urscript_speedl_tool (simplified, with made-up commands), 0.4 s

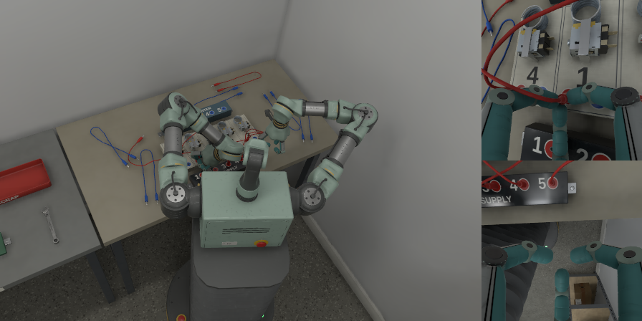R 288 1354 1030, 0 100 0, 100 0 -5, 24, tips 0 -20 132, 17 10 133, -17 10 132. L -16 1489 1040, -56 76 33, 50 0 86, 8, tips 0 15 133, 9 -7 130, -7 -7 129. Base. Camera 1540, 9 81 57, 99 -11 0

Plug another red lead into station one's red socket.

right: speedl(in_tool([0.000, 0.000, 0.000, 0.00, 0.00, 0.00]), a=5)
right: rq_move(212)
right: set_thumb([0.000, 0.000, 0.000])
right: set_index([0.000, 0.000, 0.000])
right: set_middle([0.000, 0.000, 0.000])
left: speedl(in_tool([-0.003, -0.004, 0.005, 0.01, -0.69, 0.00]), a=5)
left: rq_move(255)
left: set_thumb([0.000, 0.000, 0.000])
left: set_index([0.000, 0.000, 0.000])
left: set_middle([0.000, 0.000, 0.000])
set_base([0.000, 0.000, 0.000])
